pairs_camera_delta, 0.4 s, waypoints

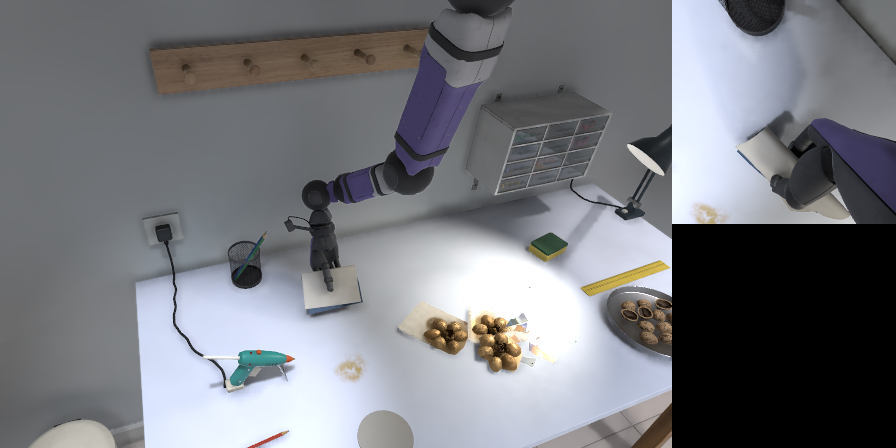R -19 161 1170, 31 87 -37, -19 44 88, 2, tips 15 35 122, 21 52 120, 4 52 122, -12 48 120, -28 50 106. Base. Camera 904, 4 -78 -63

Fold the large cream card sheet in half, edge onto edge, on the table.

position x=-1 y=+2 z=+0 rotation rx=-1.7 ry=+0.3 rz=-0.6 grip=-2 thumb thumb_x=+0 thumb_y=+1 thumb_z=+0 index index_x=+0 index_y=-1 index_z=-1 middle middle_x=+0 middle_y=+1 middle_z=-1 ring ring_x=+0 ring_y=+0 ring_z=+0 little little_x=+0 little_y=+1 little_z=+0 | base forward=+0 left=+0 turn_left=+0.0
